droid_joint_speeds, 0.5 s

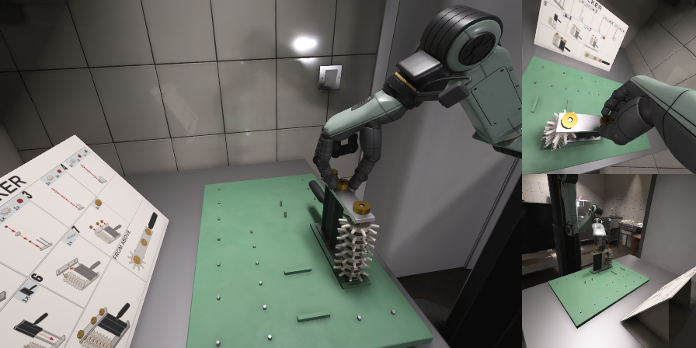R joints -19 -5 133 -23 -97 31, 481 70 192, 0 0 -100, 93 -37 0, 17, tips 20 38 148, 31 74 150, 8 74 150, -13 51 68. Torso joints 816. Base. Camera 631 481 422, 2 -89 -46, -100 0 -4

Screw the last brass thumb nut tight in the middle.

[-0.19, 0.16, -0.17, -0.41, -0.38, 0.66, 0.98, 0.000, 0.000, 0.000, 0.000, 0.000, 0.000, 0.000, 0.000, 0.000, 0.000, 0.000, 0.000, 0.000, 0.000, 0.000, 0.000]
